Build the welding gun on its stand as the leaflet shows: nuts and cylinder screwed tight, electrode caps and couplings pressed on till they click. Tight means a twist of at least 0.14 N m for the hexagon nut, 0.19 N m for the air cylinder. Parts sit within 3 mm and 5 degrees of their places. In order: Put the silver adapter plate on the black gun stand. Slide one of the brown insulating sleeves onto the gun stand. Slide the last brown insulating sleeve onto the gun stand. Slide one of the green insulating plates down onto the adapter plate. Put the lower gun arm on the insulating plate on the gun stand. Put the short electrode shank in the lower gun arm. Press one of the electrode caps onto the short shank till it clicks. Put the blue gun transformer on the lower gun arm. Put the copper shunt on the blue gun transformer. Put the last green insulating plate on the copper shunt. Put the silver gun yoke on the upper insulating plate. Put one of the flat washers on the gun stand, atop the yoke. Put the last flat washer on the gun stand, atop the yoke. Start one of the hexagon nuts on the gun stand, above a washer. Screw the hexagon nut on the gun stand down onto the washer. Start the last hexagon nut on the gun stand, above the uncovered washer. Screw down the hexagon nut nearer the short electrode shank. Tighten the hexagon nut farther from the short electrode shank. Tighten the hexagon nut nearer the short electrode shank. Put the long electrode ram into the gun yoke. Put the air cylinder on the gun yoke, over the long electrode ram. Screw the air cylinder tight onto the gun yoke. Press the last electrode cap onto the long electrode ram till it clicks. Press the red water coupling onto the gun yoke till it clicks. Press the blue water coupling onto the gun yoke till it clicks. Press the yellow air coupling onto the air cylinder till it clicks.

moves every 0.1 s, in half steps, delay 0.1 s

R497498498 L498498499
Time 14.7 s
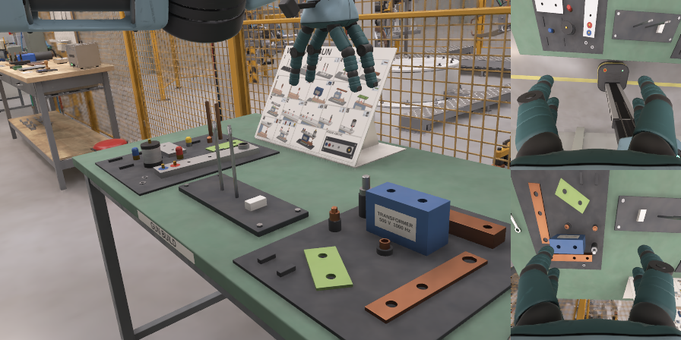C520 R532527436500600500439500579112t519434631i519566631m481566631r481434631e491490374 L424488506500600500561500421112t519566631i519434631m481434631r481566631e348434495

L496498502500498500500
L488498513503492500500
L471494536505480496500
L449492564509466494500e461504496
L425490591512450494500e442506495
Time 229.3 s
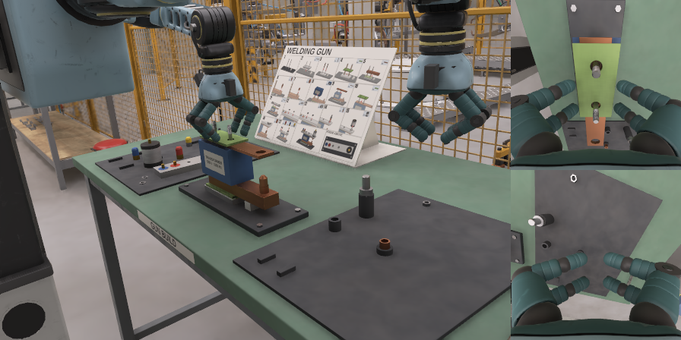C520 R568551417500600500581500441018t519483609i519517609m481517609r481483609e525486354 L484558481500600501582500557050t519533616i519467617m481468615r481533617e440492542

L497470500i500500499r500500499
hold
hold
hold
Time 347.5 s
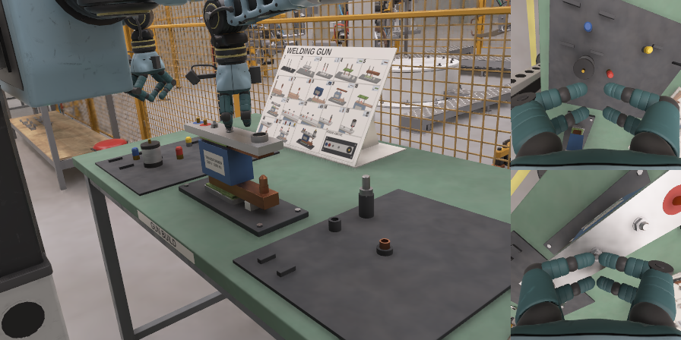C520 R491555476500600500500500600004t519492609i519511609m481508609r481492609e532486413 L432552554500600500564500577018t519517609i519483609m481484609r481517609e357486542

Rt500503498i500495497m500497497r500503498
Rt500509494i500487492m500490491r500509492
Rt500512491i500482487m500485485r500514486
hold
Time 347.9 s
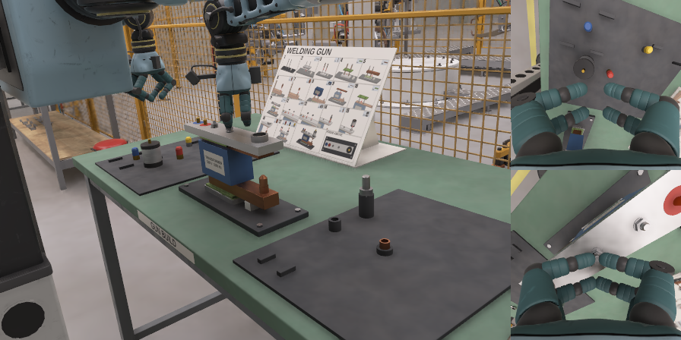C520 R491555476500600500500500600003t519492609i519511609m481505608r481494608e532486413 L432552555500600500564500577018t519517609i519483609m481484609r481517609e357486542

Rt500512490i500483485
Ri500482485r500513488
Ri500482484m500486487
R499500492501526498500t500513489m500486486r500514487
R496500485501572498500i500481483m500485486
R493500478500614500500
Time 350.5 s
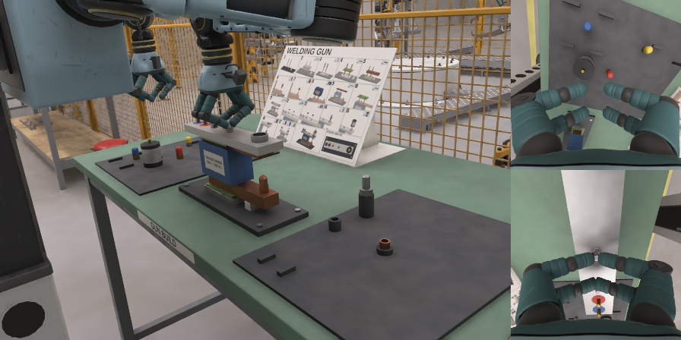C520 R485555481500600500411500454003t519491609i519510609m481504607r481495607e528500417 L432552555500600500564500577018t519517609i519483609m481484609r481517609e357486542

R521502491500650500500
R517502490500624500500t500507495i500490492m500492494r500508494
R510502490501576498500t500499500i500499500m500500501r500500499
R503500492501534498500t500498500i500502500m500502500r500498500
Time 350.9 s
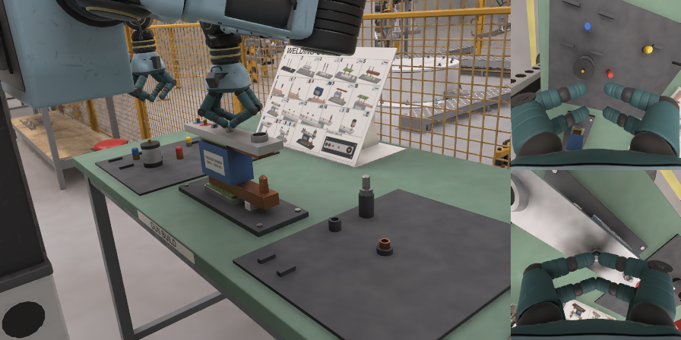C520 R488555481500600499407500537003t519491609i519510609m481505607r481495607e528504415 L432552555500600500564500577018t519517609i519483609m481484609r481517609e357486542

Rt500495500i500505500m500504499r500496500
Rt500495500m500504499r500496499
Ri500503500m500506500r500496500
Rm500505501r500496501
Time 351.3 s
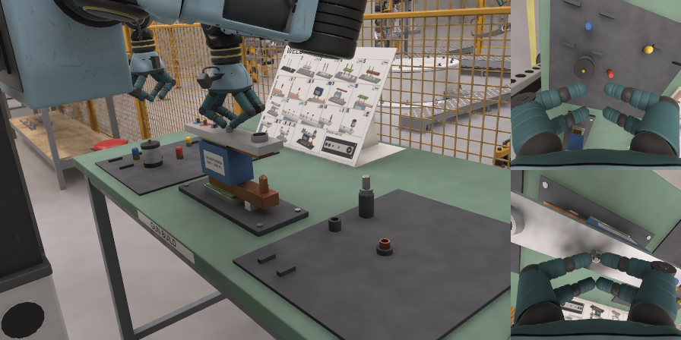C520 R489555480500600500414500550010t519487609i519514609m481508607r481491607e528504414 L432551554500600500564500577018t519517609i519483609m481484609r481517609e357486542

Ri500499500m500504501
R494500498502474501500r500497502
R487500501502428501500
R480500501500386500500m500501501
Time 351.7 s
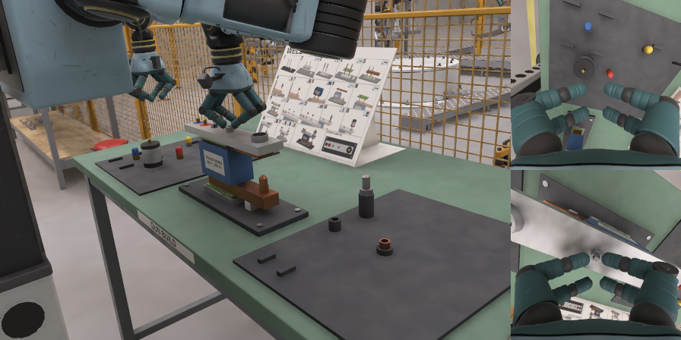C520 R489555480500600500412500547012t519486609i519514609m481513608r481487608e528504415 L432552554500600500564500577018t519517609i519483609m481484609r481517609e357486542

R477498498500362500500
R476498495500354500500
R478498489500352500500
R480500486500352500500
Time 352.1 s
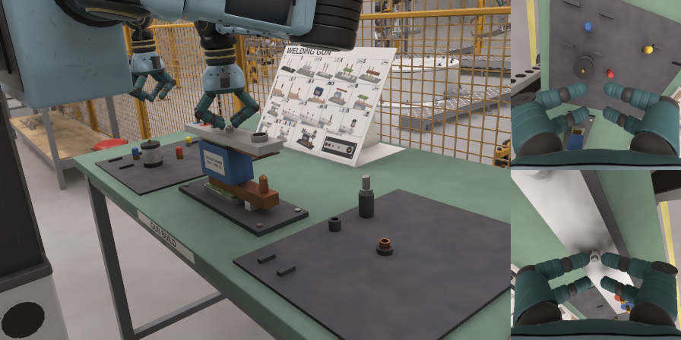C520 R485555480500600500403500477012t519486609i519514609m481514609r481486609e528502417 L432552555500600500564500577018t519517609i519483609m481484609r481517609e357486542

R482500480500352500500
R486500478500350500500
R491498474500352500500
R497498473500352500500e509476487
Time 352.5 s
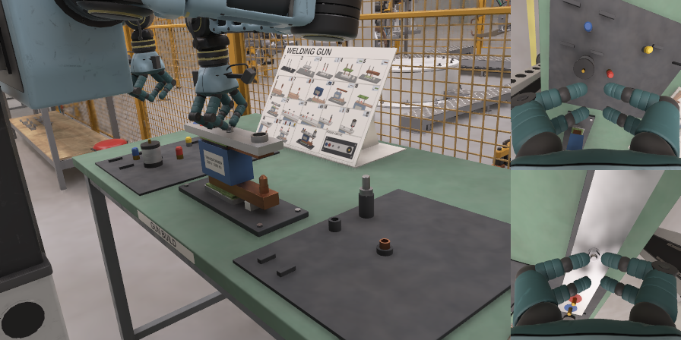C520 R482555478500600500455500411012t519486609i519514609m481514609r481486609e528498417 L432552554500600500564500577018t519517609i519483609m481484609r481517609e357486542

R501498474500352500500e510472485
R506500475500352500500
R512500476500352500500
R515500479500352500500
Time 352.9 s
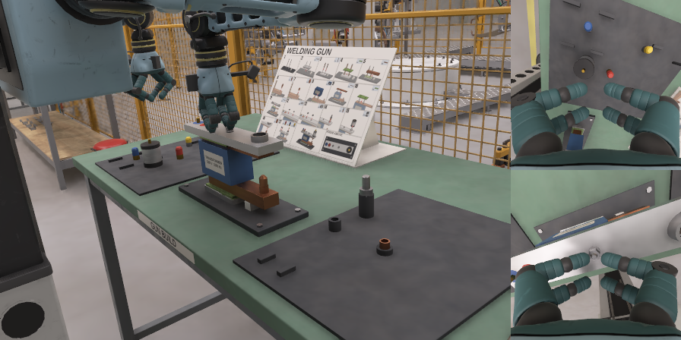C520 R482555474500600500539500408012t519486609i519514609m481514609r481486609e530494415 L432552554500600500564500577018t519517609i519483609m481484609r481517609e357485542

R519498484500350500500
R521498488500350500500
R523500492500352500500
R524500497500352500500
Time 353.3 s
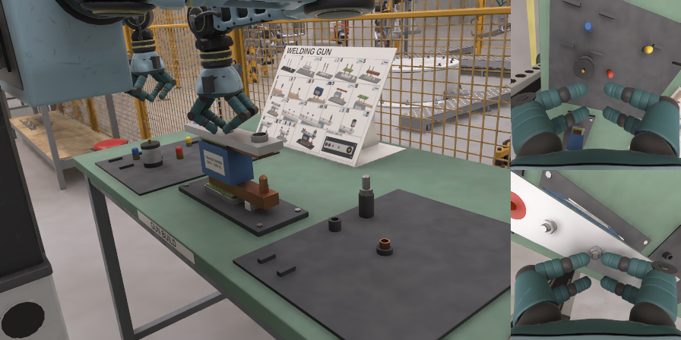C520 R485555472500600500596500471012t519486609i519514609m481514609r481486609e532491411 L432552554500600500564500577018t519517609i519483609m481484609r481517609e357485542

R522500503500352500500
R521498508500352500500
R518498513500350500500
R513498516500350500500
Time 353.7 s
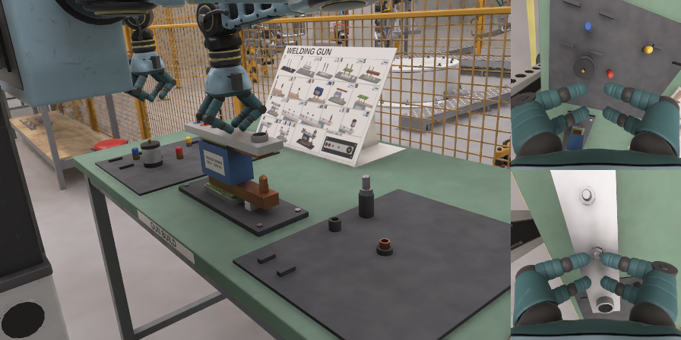C520 R489555472500600500584500555012t519486609i519514609m481514609r481486609e532488410 L432552554500600500564500577018t519517609i519483609m481484609r481517609e357485542

R509500519500350500500
R506500516501378498500t500505500i500495500m500495500r500505500
R503500510501424498500
Rt500505500i500497500m500495500r500505500
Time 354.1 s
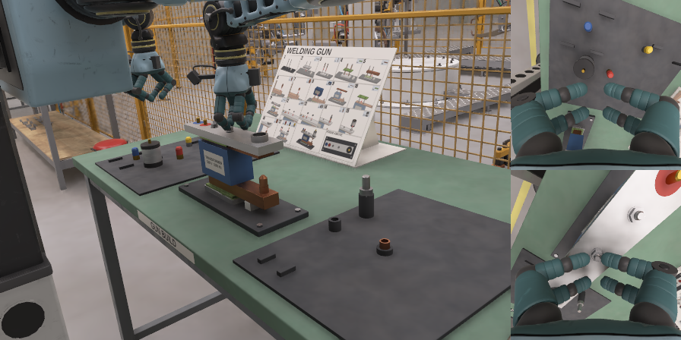C520 R491555475500600500515500599011t519486609i519513609m481513609r481487609e532487412 L432552554500600500564500577018t519517609i519483609m481484609r481517609e357485542

Rt500505500i500501500m500495500r500505500
R499500494500498500500t500499500i500502500m500495500r500505500
Rt500501500i500499500m500499500r500501500
Rt500505496i500490494m500493494r500507494
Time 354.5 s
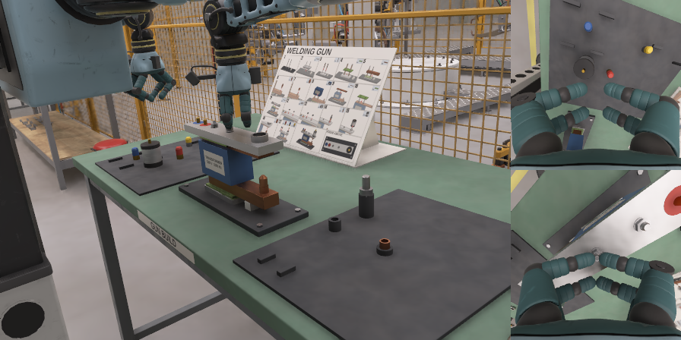C520 R491555476500600500500500600004t519492609i519512609m481507609r481493609e532487412 L432551554500600500564500577018t519517609i519483609m481484609r481517609e357485542

Rt500510492i500483488m500487487r500513487
Rt500511491i500482486m500485486r500515486
hold
Ri500482485
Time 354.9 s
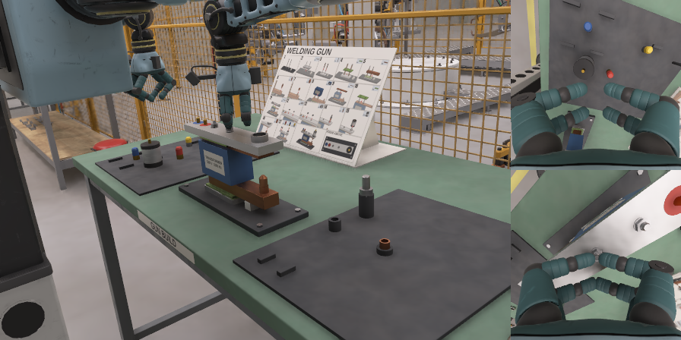C520 R491555476500600500500500600003t519492609i519511609m481505607r481495607e532487412 L432552555500600500564500577018t519517609i519483609m481484609r481517609e357485542

Rt500512490r500514488
Ri500481484m500486487r500514487
hold
Rt500512489i500480483m500485486r500515486
hold
R499500494500508500500
R498500489500548500500
R495500482500594500500
R492500477500628500500
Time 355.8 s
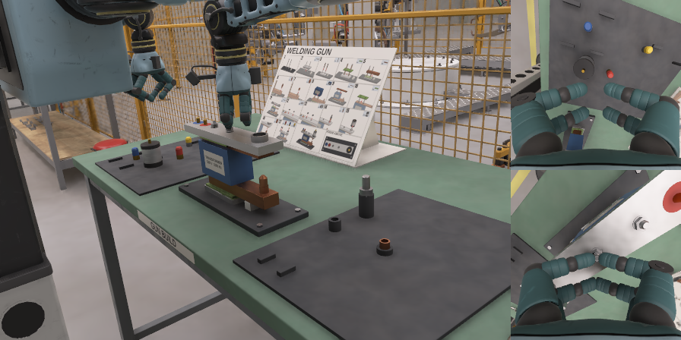C520 R491555476500600500508500600003t519492609i519511609m481505607r481495607e532487412 L432552555500600500564500577018t519517609i519483609m481484609r481517609e357485542

R487500476500644500500e503508490
R483500478500648500500e501506496 Le503504500
R481500482500648500500
R478500487500648500500
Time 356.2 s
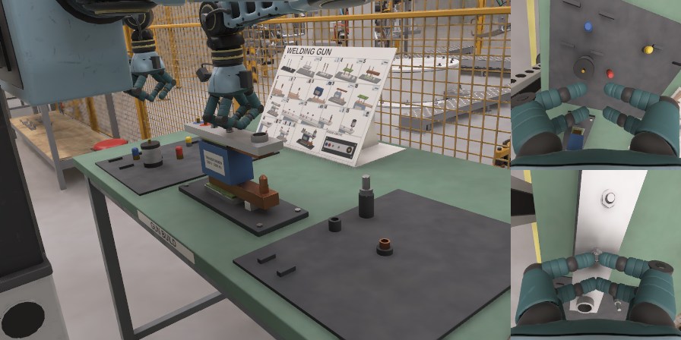C520 R490555473500600500569500573003t519492609i519511609m481505607r481495607e532488410 L432552555500600500564500577018t519517609i519483609m481484609r481517609e357485542

R477500491500648500500
R476502495500648500500
R478502499502650501500
R479502505502650501500
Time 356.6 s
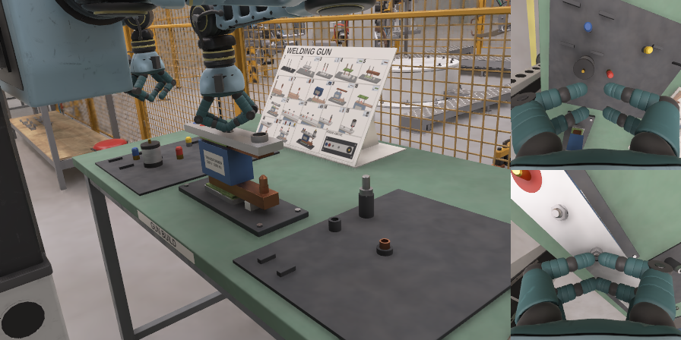C520 R486555472501600500599499484003t519491609i519510609m481505607r481495607e532490412 L432552555500600500564500577018t519517609i519483609m481484609r481517609e357486542

R481502509500650503500
R485502511500648503500
R490502515500648500500
R494502515500648500500e489518519
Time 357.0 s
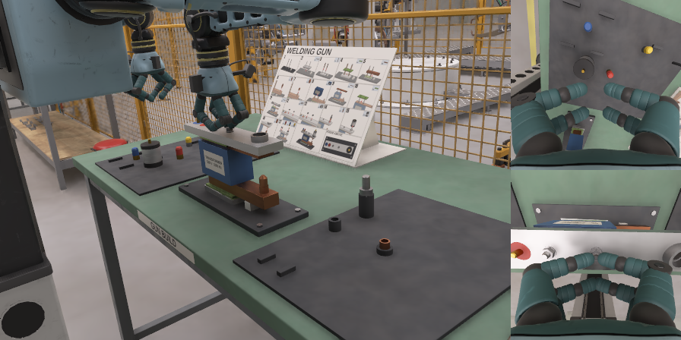C520 R482555474500600500551500414003t519491609i519510609m481505607r481495607e530494414 L432552555500600500564500577018t519517609i519483609m481484609r481517609e357486542

R498502516500650500500e491514516
R504502515502650501500
R508502516502650501500
R514502512502650501500
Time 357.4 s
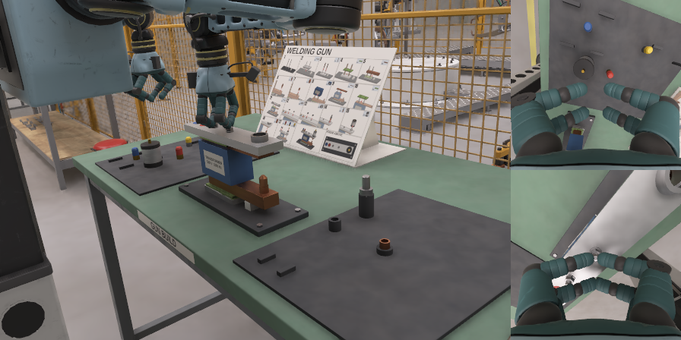C520 R482555478500600500467500406003t519490609i519509609m481505607r481495607e529497417 L432552555500600500564500577018t519517609i519483609m481484609r481517609e357486542

R516502509500650500500
R519502504500650500500
R523502499500648500500
R522502493502648501500
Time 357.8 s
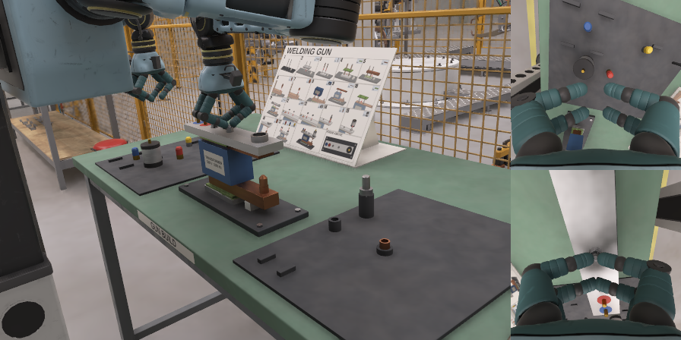C520 R485555481500600500406500465003t519490609i519509609m481505607r481495607e528500417 L432552555500600500564500577018t519517609i519483609m481484609r481517609e357486542

R521502491501642498500t500511492i500486488m500488490r500512490
R515502489501602498500t500504497i500495496m500496497r500504497
Rt500499500i500501500m500501500r500499500
Rt500496500i500503500m500503500r500497500
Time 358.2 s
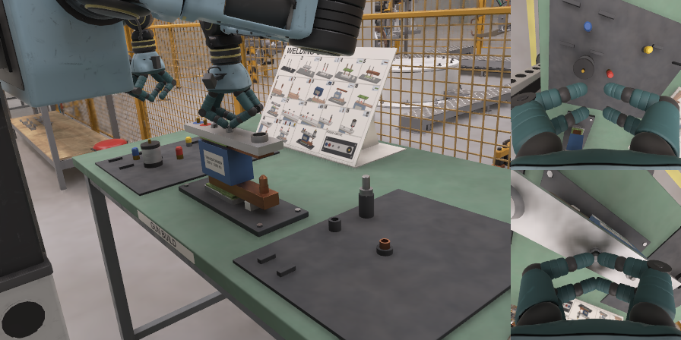C520 R489555481500600500409500542003t519491609i519510609m481505607r481495607e528504415 L432552555500600500564500577018t519517609i519483609m481484609r481517609e357486542

Rt500494500i500505500m500504499r500496499
R500500497m500503499r500497499
R500498500502500501500t500498500
R500498500i500501500m500504501r500496501
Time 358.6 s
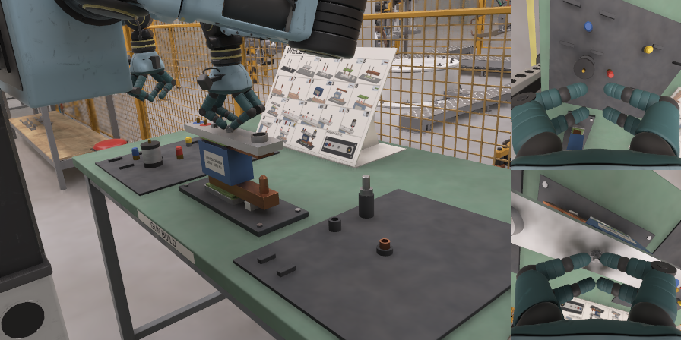C520 R489556480500600500413500550012t519486609i519514609m481509607r481491607e528504414 L432551554500600500564500577018t519517609i519483609m481484609r481517609e357486542

R498498499500492500500t500501500m500504502r500496502
R491500499500452500500i500499500m500504502
R484500501500406500500
R478500499500372500500
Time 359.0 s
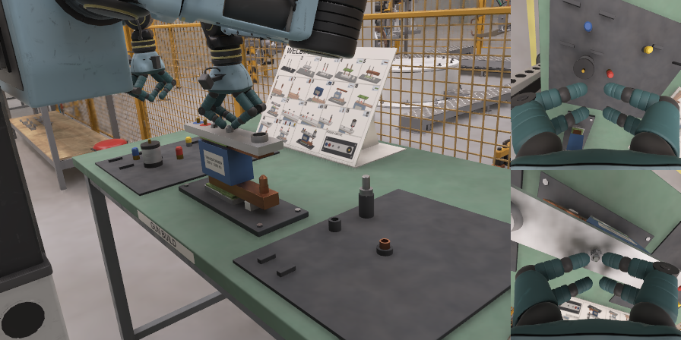C520 R488556480500600500410500543013t519486609i519515609m481512608r481487608e528504415 L432552554500600500564500577018t519517609i519483609m481484609r481517609e357486542

R476498495500356500500
R477498491500352500500
R478498487500352500500
R482498485500352500500
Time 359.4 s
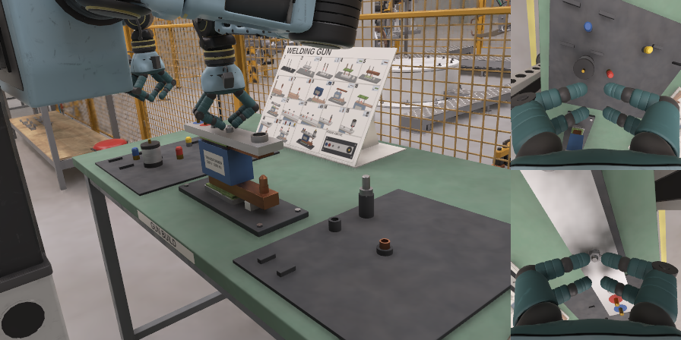C520 R485556480500600500406500466012t519486609i519514609m481514609r481487609e528501417 L432552555500600500564500577018t519517609i519483609m481484609r481517609e357486542

R485500480500352500500
R489500478500352500500
R494500474500352500500
R500498473500350500500
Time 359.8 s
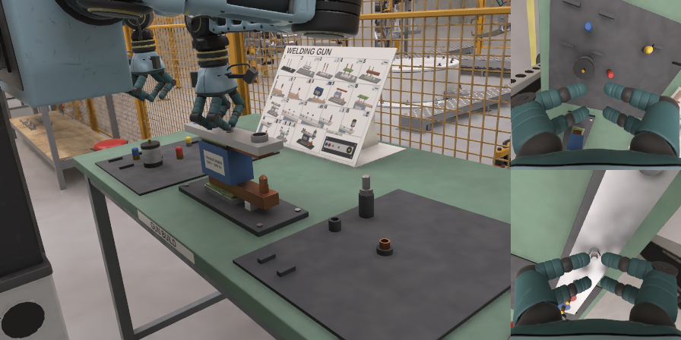C520 R482556478500600500465500406012t519486609i519514609m481514609r481487609e529498417 L432552554500600500564500577018t519517609i519483609m481484609r481517609e357486542

R504498473500350500500
R508500474500352500500
R512500479500352500500
R517500483500352500500
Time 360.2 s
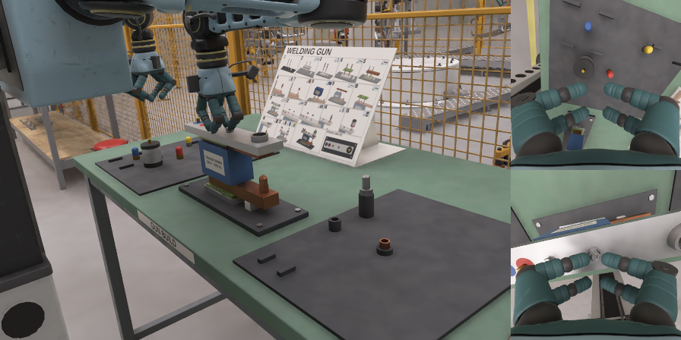C520 R482555474500600500550500413012t519486609i519514609m481514609r481487609e530494414 L432552554500600500564500577018t519517609i519483609m481484609r481517609e357486542

R520498485500352500500
R521498491500352500500
R522500493500352500500
R522500501500350500500
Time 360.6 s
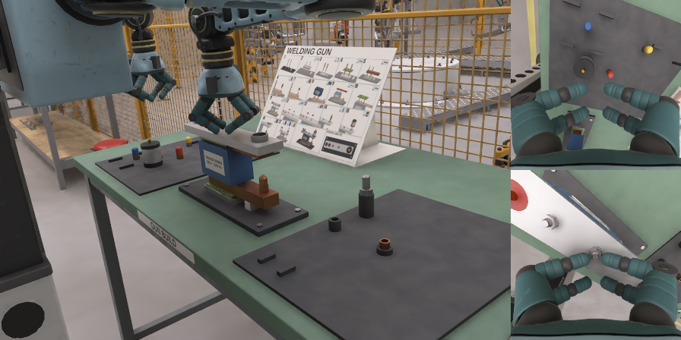C520 R486556471500600500598500482012t519486609i519514609m481514609r481487609e532491411 L432552554500600500564500577018t519517609i519483609m481484609r481517609e357486542

R521500505500350500500
R520498509500350500500e500480503
R517498514500352500500e499480509
R512498518500352500500
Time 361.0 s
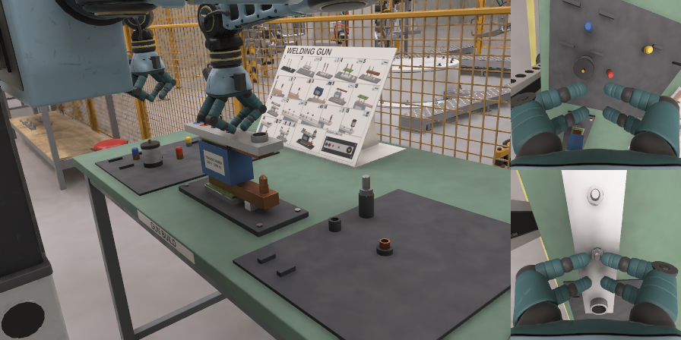C520 R489556472500600500577500564012t519486609i519514609m481514609r481487609e532488410 L432552554500600500564500577018t519517609i519483609m481484609r481517609e357486542

R509498519501360498500t500505500i500495500m500495500r500505500
R504500512501400498500
R501500506501446498500t500505500i500495500
R498500499500480500500t500505500i500501500m500495500r500505500
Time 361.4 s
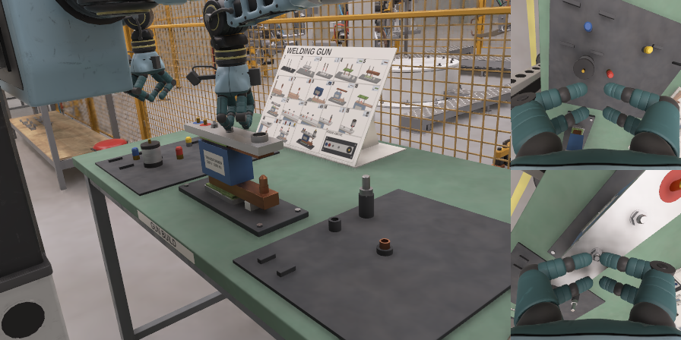C520 R491555475500600500515500599008t519488609i519512609m481512609r481488609e532486412 L432552554500600500564500577018t519517609i519483609m481484609r481517609e357486542

Rt500499500m500495500r500505500
Rt500501500i500499500m500497500r500502500
Rt500502498i500494497m500497497r500502497
R500500497m500498497r500502497
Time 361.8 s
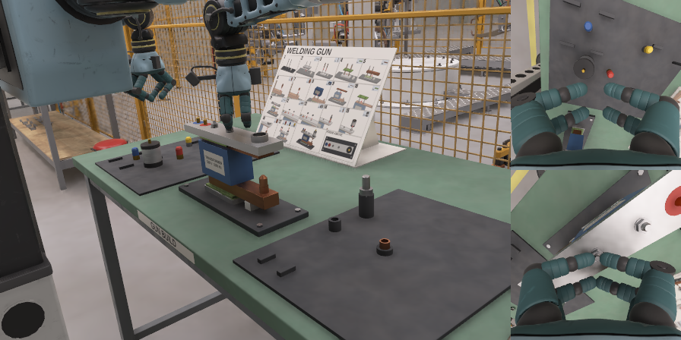C520 R491555476500600500500500600005t519491609i519512609m481507609r481493609e532486413 L432551554500600500564500577018t519517609i519483609m481484609r481517609e357486542

Rt500503498m500497497r500503497
Ri500494497
Rt500504498i500493497m500497498r500504498
Rt500504497i500493496m500496497r500504497
hold
R499500492500526500500t500505496i500491494m500495496r500505496
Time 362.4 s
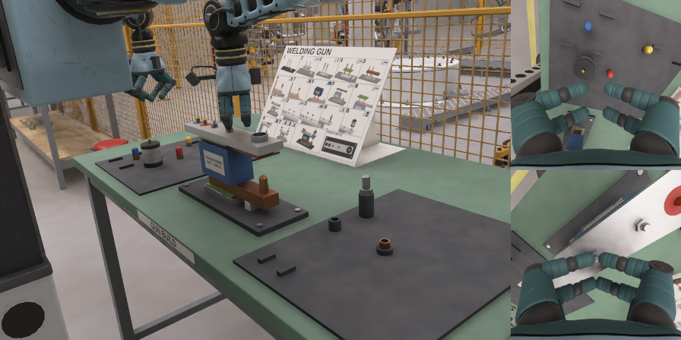C520 R491555476500600500500500600003t519492609i519511609m481506608r481494608e532486413 L432552555500600500564500577018t519517609i519483609m481484609r481517609e357486542

R497500483500572500500
R493500478500614500500t500506496i500490494m500494496r500506496
R490502476500638500500
R486502478500646500500t500507495i500489493m500493495r500507495
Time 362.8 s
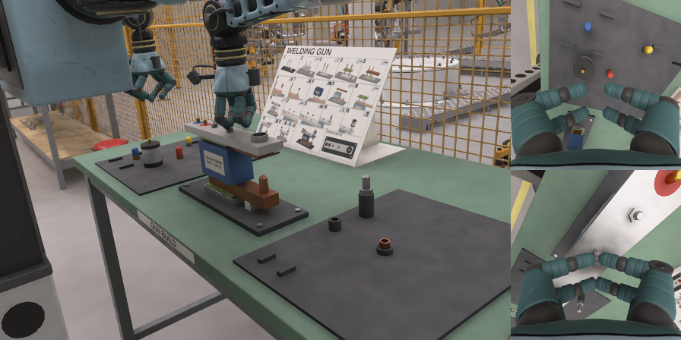C520 R491555475500600500532500595003t519492609i519511609m481506607r481494607e532487411 L432552555500600500564500577018t519517609i519483609m481484609r481517609e357486542

R482502480500648500500
R480502483500648500500i500488491m500492494r500508494
R479502488500650500500e496510509
R477500494499650502500t500508494i500487490m500491493r500509493
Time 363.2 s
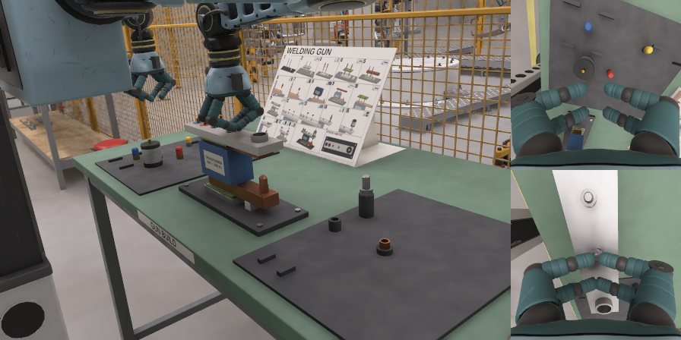C520 R488555472500600501593500537003t519492609i519511609m481506607r481495607e532489410 L432552555500600500564500577018t519517609i519483609m481484609r481517609e357486542

R478500497500650500500
R479500502500648500500t500509493i500486489m500490492r500510492
R481502506500648500500
R483502510502648501500t500510492i500485488m500489491r500511491
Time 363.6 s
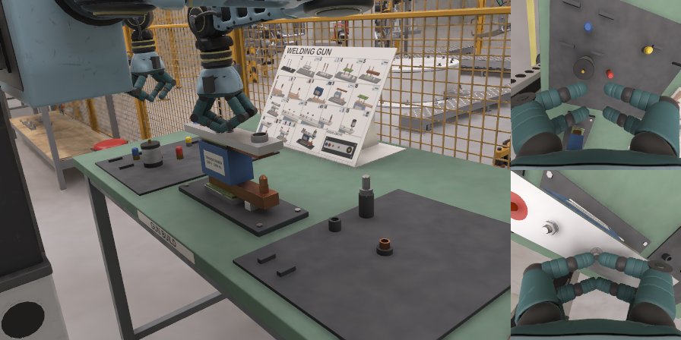C520 R484555473500600500588500453003t519491609i519510609m481505607r481495607e531491413 L432552555500600500564500577018t519517609i519483609m481484609r481517609e357486542

R486500512502650501500
R491500516502650501500t500511491i500484487m500488490r500511490
R496500517500650500500
R501502516500650500500t500512490i500484486m500487489r500512489
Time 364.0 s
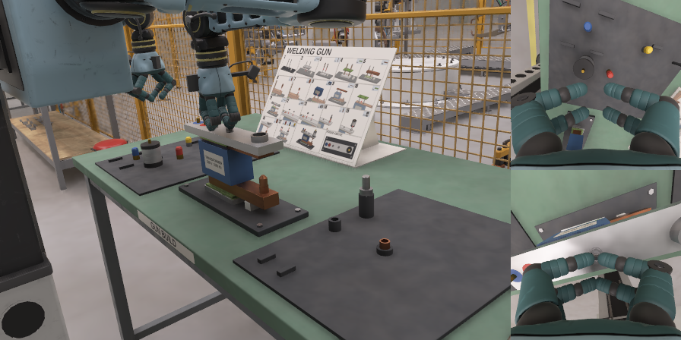C520 R482555476500600500521500402003t519491609i519510609m481505607r481495607e530495416 L432552555500600500564500577018t519517609i519483609m481484609r481517609e357486542

R507502515500650500500
R511500512502650501500t500513489i500483485m500487488r500513488
R515500510502650501500
R518500505502650501500i500482484m500486487r500514487
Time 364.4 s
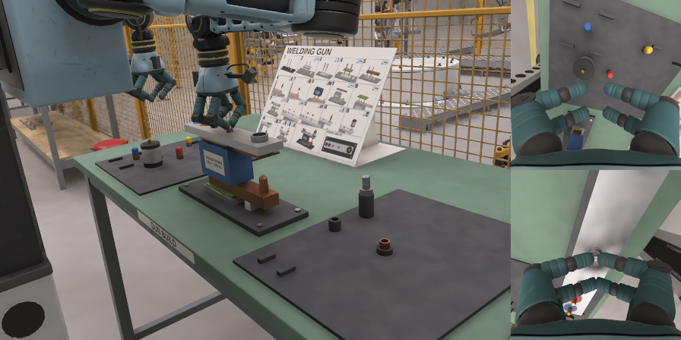C520 R483555479500600500438500421003t519491609i519510609m481505607r481495607e528498417 L432552555500600500564500577018t519517609i519483609m481484609r481517609e357486542

R520502502500650500500
R522502496500648500500
R523502492500648500500
R517500490501624498500t500508495i500490493m500492494r500508494
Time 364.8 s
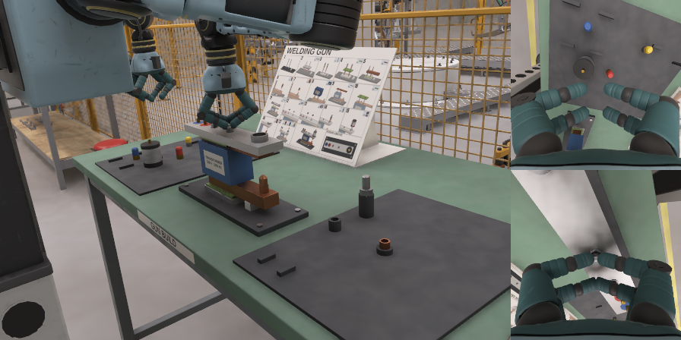C520 R486556481500600500400500497003t519491609i519510609m481505607r481495607e528502416 L432552555500600500564500577018t519517609i519483609m481484609r481517609e357486542

R510500490501578498500t500499500i500499500m500499500r500499500
Rt500498500i500502500m500502500r500498500
Rt500495500i500504500m500504500r500496500
Rt500495500i500505500m500504499r500497499
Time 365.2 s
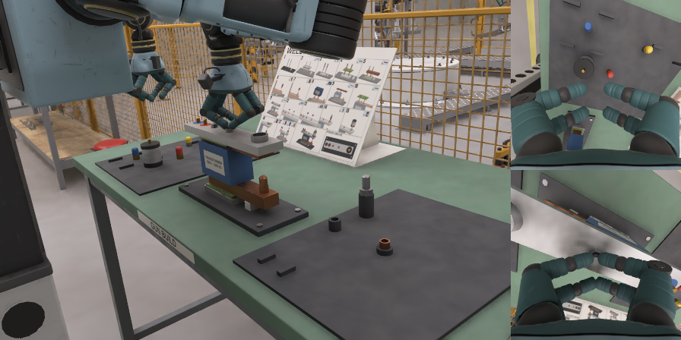C520 R489556480500600500413500549004t519490609i519510609m481506608r481493608e528504414 L432552554500600500564500577018t519517609i519483609m481484609r481517609e357486542

R501500498t500497500
Ri500501500m500504501r500496501
Rm500504502r500496502
R496500499500474500500
